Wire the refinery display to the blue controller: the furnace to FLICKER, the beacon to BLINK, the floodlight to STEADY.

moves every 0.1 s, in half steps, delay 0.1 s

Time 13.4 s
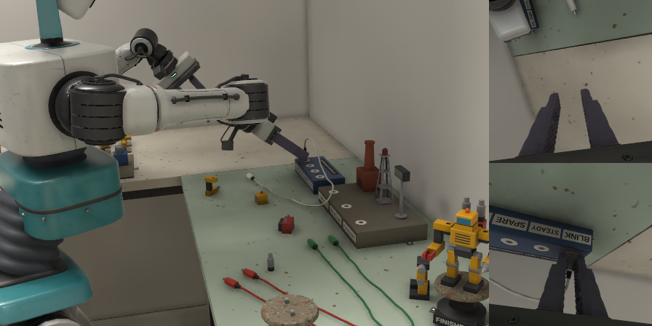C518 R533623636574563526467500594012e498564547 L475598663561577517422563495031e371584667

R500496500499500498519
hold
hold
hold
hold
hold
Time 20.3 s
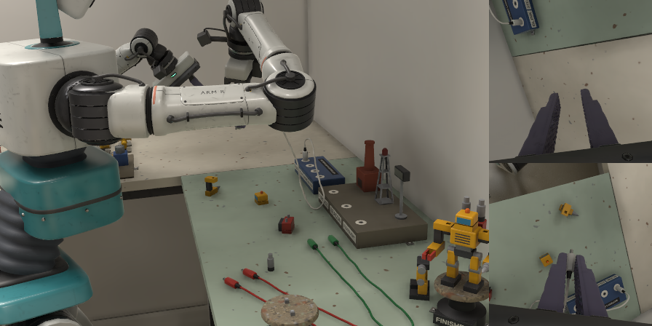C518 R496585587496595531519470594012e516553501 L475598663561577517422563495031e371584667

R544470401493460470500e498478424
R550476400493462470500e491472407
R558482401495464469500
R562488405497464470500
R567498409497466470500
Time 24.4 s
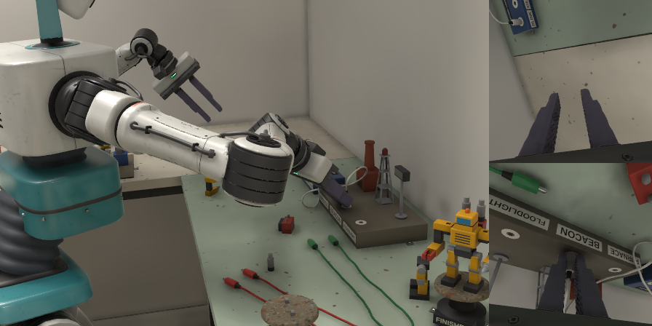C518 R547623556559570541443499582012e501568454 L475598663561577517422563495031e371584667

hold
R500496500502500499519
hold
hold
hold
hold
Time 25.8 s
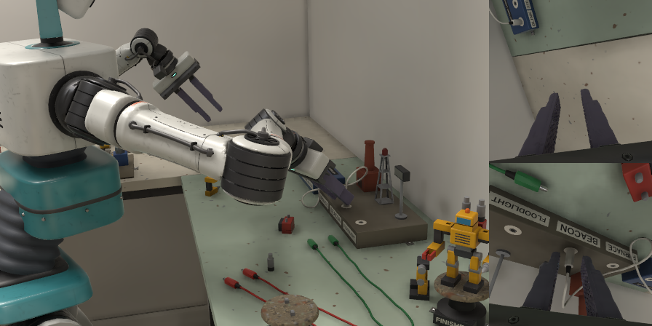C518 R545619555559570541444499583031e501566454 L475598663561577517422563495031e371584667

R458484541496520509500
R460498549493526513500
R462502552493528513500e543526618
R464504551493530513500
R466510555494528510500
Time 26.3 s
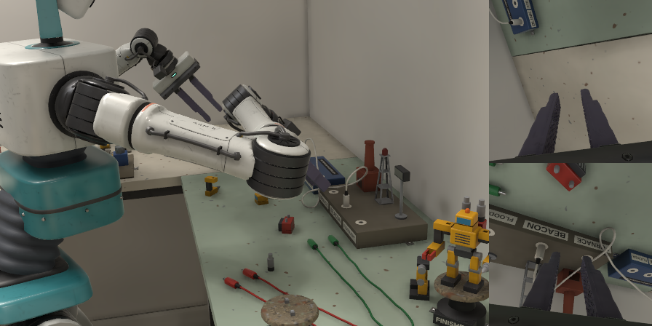C518 R534616567559577525463498593031e512574481 L475598663561577517422563495031e371584667

R470520555495524507500e512508610
R489532542496516505500e506498570
R508540527e500504530
R514538513
R512526505
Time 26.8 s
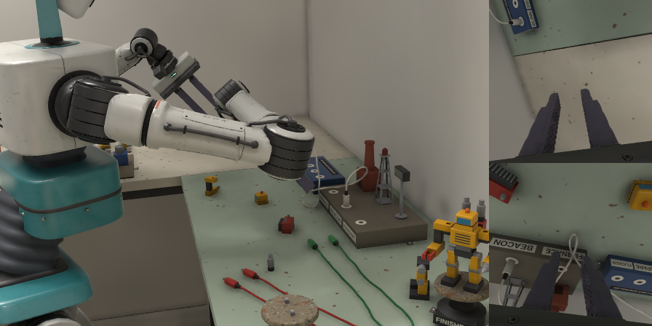C518 R530624578558581512478501598031e513576498 L475598663561577517422563495031e371584667

R508512502
hold
hold
R500500500500500500469
hold
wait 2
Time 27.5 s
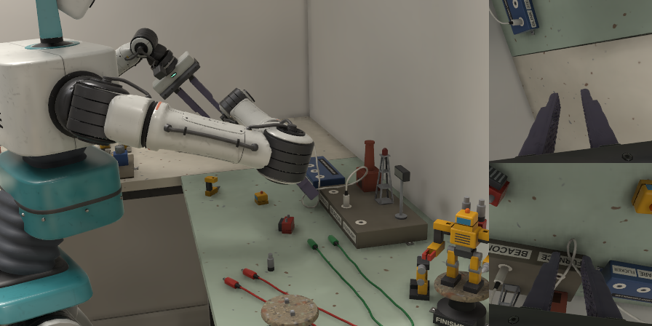C518 R532626579558581513478500597031e513576498 L475598663561577517422563495031e371584667

hold
hold
hold
hold
R500486500
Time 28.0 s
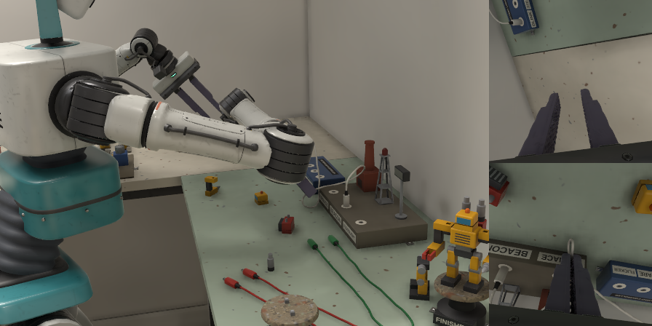C518 R532626579558581513478500597003e513576498 L475598663561577517422563495031e371584667

R500468500
R503452501
R506440503501500502500
R514432509505504502500
R525430513510508501500
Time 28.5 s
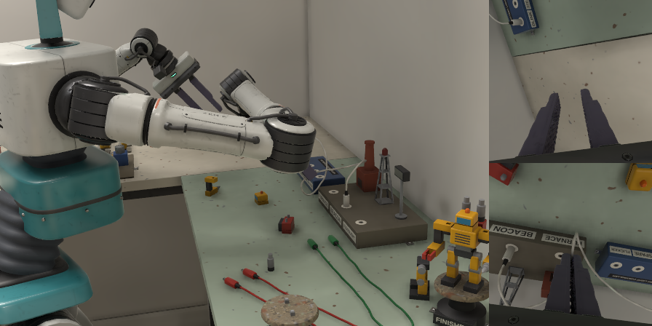C518 R533614580557581514478499597003e514572499 L475598663561577517422563495031e371584667

R540442528514510501500
R553460539517514502500
R562480544519514501500
R566496546522514502500
R565512544520514503500
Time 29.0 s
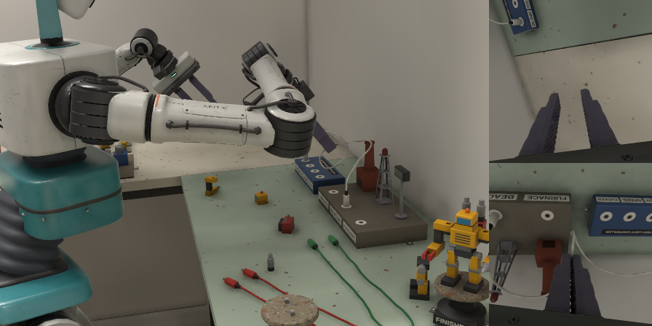C518 R548603590557580520491482598003e515567504 L475598663561577517422563495031e371584667

R560526540517512502500
R548538531513508500500
R533546519508504498500
R518544508
R511532503
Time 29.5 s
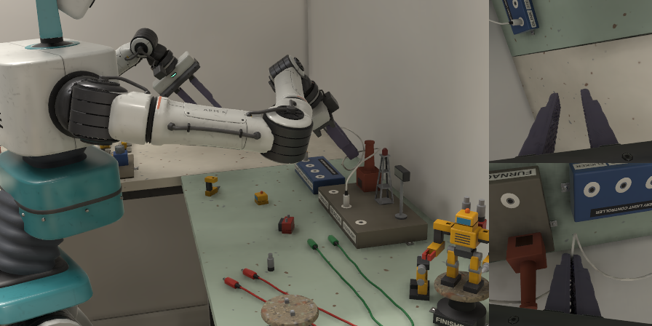C518 R559613597558578523498473596003e514571507 L475598663561577517422563495031e371584667

R504518500
R500506500501500502500
hold
hold
R500498500500500500528
hold
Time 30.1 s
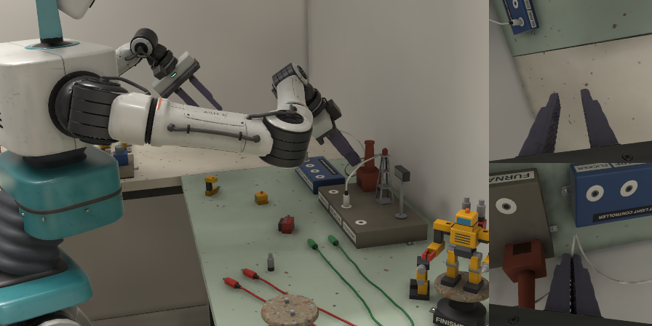C518 R560615597557579524498472596003e513572507 L475598663561577517422563495031e371584667

hold
hold
hold
hold
hold
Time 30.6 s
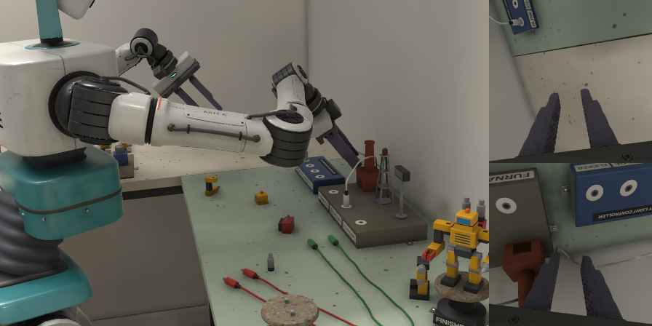C518 R560615597557579524498472596031e513572507 L475598663561577517422563495031e371584667

hold
hold
R493486495
R483468489
R475458475e504492482
R472458461501502502500
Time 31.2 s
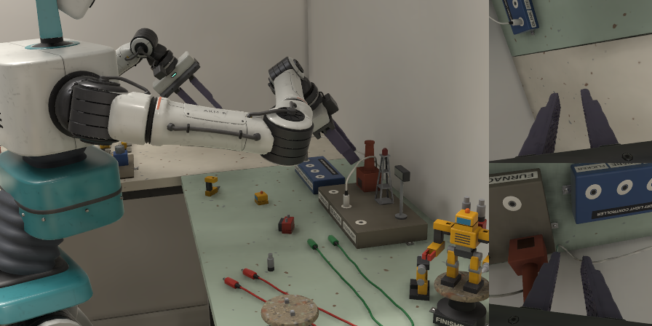C518 R556609594557578524498472596031e514571505 L475598663561577517422563495031e371584667

R473462437507504510500
R473468417514508517500
R474480402519514526500
R479490398523518533500
R483500398525522539500
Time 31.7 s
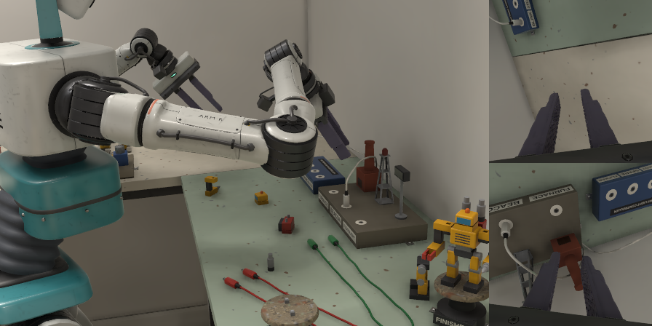C518 R550601575547583530511461592031e514569487 L475598663561577517422563495031e371584667

R484508399526526543500
R487516405523530547500
R489520408521532548500
R488524411519534549500
R487526414519534547500
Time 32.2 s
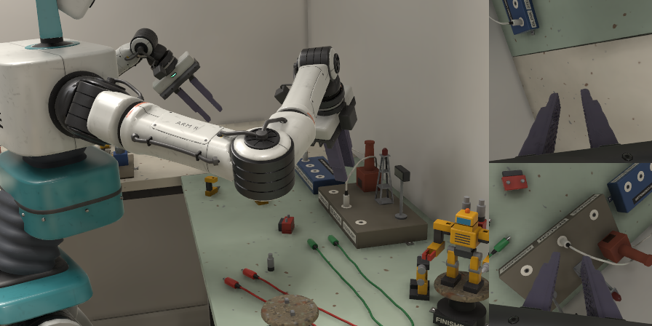C518 R546606545518589541556456570031e501565453 L475598663561577517422563495031e371584667

R486528419517536548500
R483530423515536549500
R484528429513536550500
R485528440512534548500
R485528460509530543500
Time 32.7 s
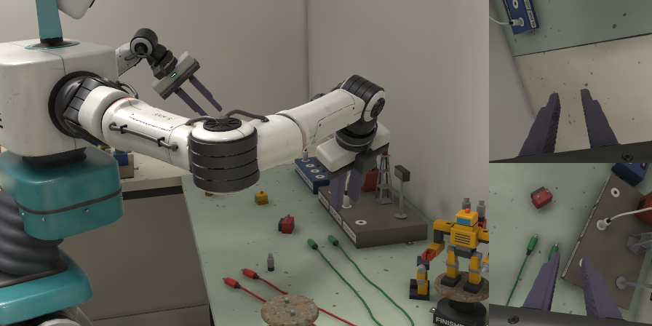C518 R542613526495586551588479542031e491557441 L475598663561577517422563495031e371584667

R489524479507524535500
R491524496503514523500
R492522507502508512500
R495514507
hold
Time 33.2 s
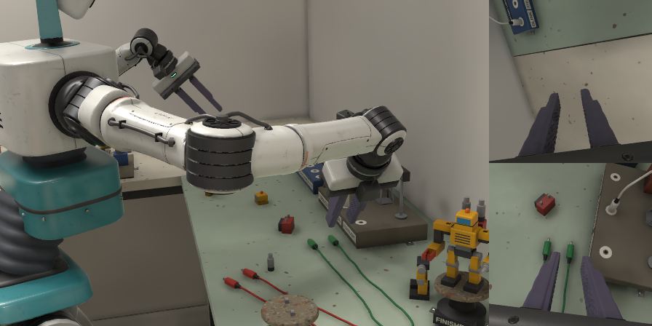C518 R539619523484580558597500526031e490557440 L475598663561577517422563495031e371584667

hold
R499514507500500500494
R497526515501500502492
R495536521503498501500
R495540523
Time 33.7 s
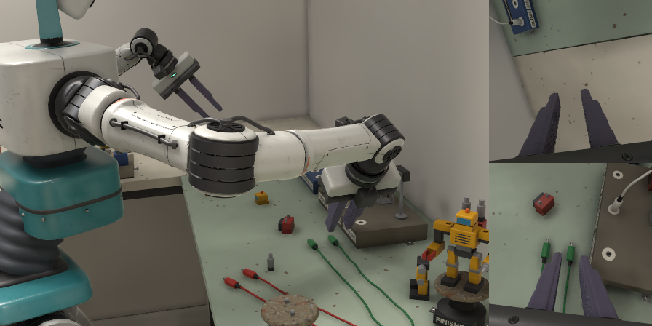C518 R539624526484580558596500527023e491560441 L475598663561577517422563495031e371584667

R495540523
R494534522
R495526516
R497518511
hold
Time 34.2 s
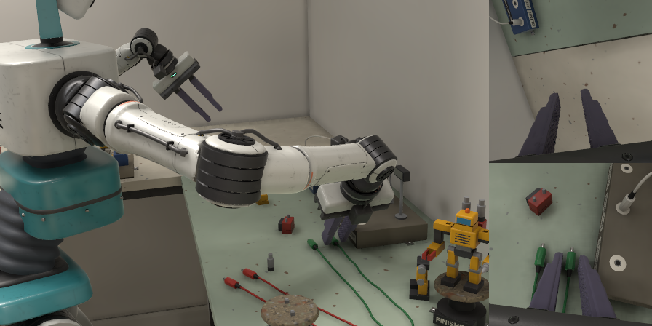C518 R537633531484580558596500527023e493564443 L475598663561577517422563495031e371584667

R500502500
R500500500500500500477
hold
hold
hold
hold
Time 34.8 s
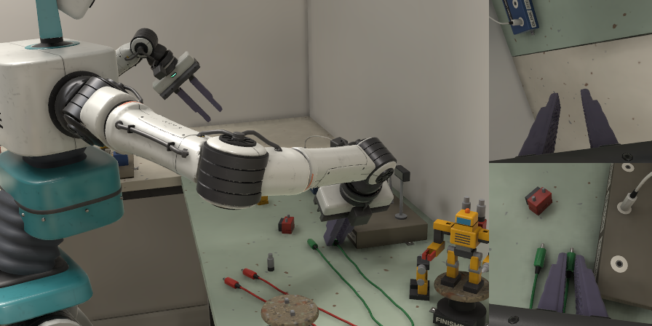C518 R537633531484580558596500527012e493564443 L475598663561577517422563495031e371584667

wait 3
R502484495
R502466487
R502446478503502501500
R499430469
R495410457504498500500
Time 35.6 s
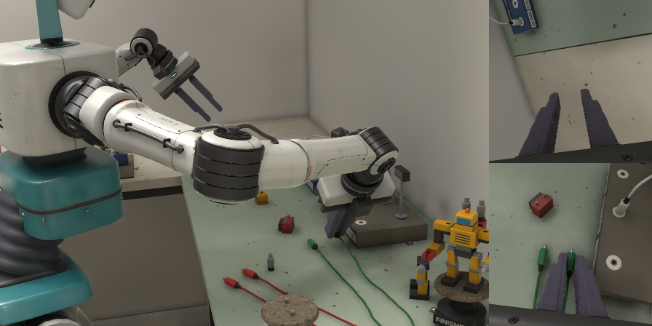C518 R538624528484579559597500526012e490558440 L475598663561577517422563495031e371584667

R490398448506496499500
R488392445506492494500
R485392451508488489500
R478392468508486482500e454462475
R475394487507484476500e459472479
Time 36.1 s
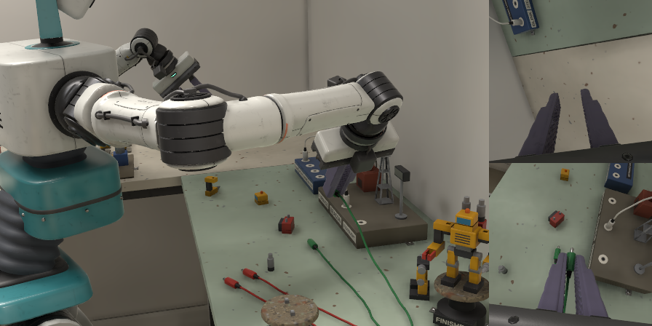C518 R535595514486576563594491532012e478544432 L475598663561577517422563495031e371584667

R469404510505484475500
R466416534504486473500
R463428561502486470500
R459438579502486470500
R458452591501486472500
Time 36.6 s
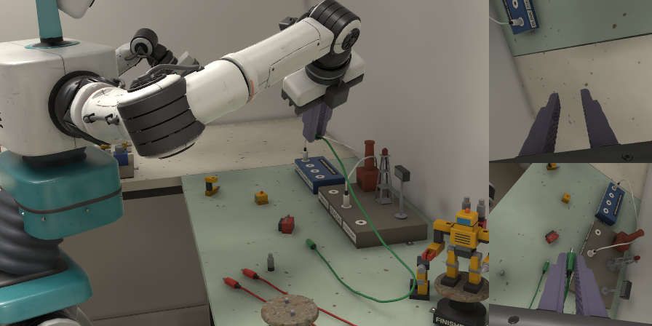C518 R525571523498577564583465544012e476542431 L475598663561577517422563495031e371584667

R461462596500486475500
R464472597498488476500e615592581
R468476597498490476500e616576613
R468478601496490475500e603542626
R464482610496490475500
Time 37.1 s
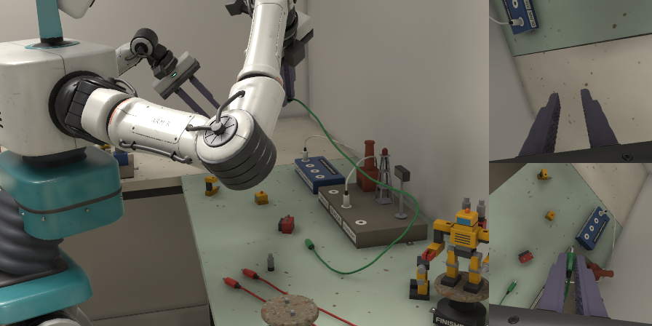C518 R515562549510578562566448554012e503559455 L475598663561577517422563495031e371584667

R464488615495488473500
R467492616492486473500
R470498616492486473500
R473502617491488471500e518456618 Le500500500
R478510614488486470500e504448609
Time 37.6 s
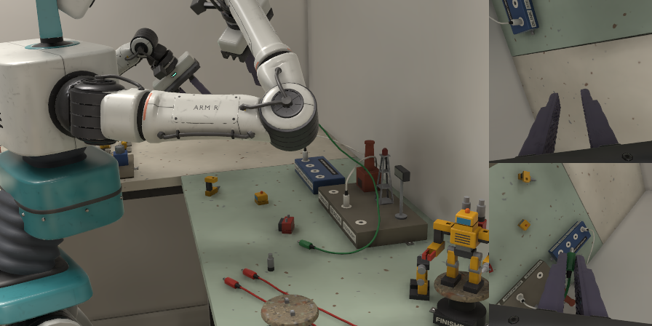C518 R506560581523578558544439565012e516553493 L475598663561577517422563495031e371584667

R484516613487484468500
R494530610485482467500
R506542604481482465500
R520554592479482461500
R532568576476480461500
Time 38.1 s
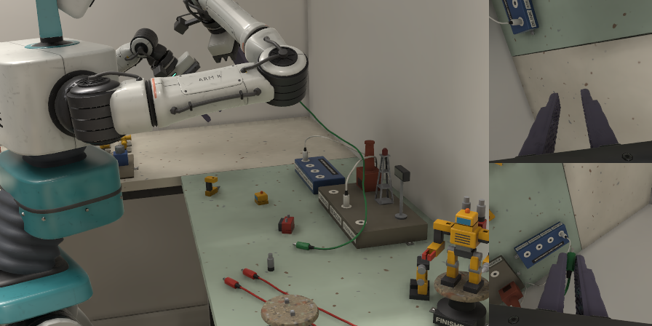C518 R504567611541577549513441580012e512546521 L475598663561577517422563495031e371584667

R545578558473480462500
R555586543470480462500
R564592529471480463500
R568594516470482466500
R567594507468484467500
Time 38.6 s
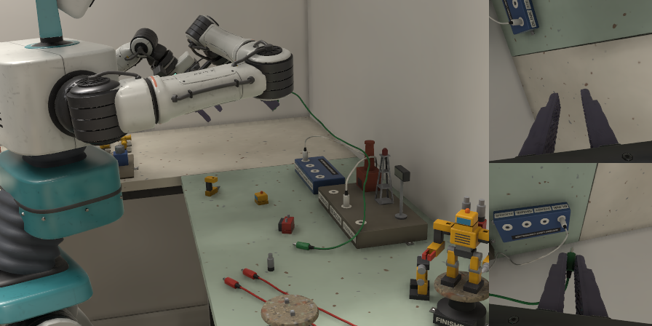C518 R518589624561570539480466592012e509550531 L475598663561577517422563495031e371584667

R564592501467484468500
R558586498471486472500
R548576497478490480500
R533562498484494488500
R519546501493498495500
